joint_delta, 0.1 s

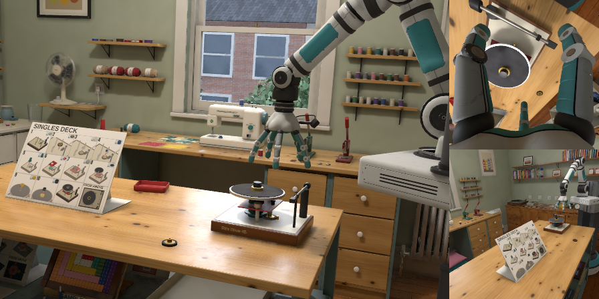R joints -18 18 117 0 46 -72, 499 145 245, 0 0 -100, 0 100 0, 158, tips 0 -90 147, 85 -28 147, 53 73 147, -53 73 147, -85 -28 147. Torso joints 781. Base. Camera -575 1248 538, 76 -62 -17, -63 -78 5

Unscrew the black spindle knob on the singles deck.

R499498502499499502500 B513482508
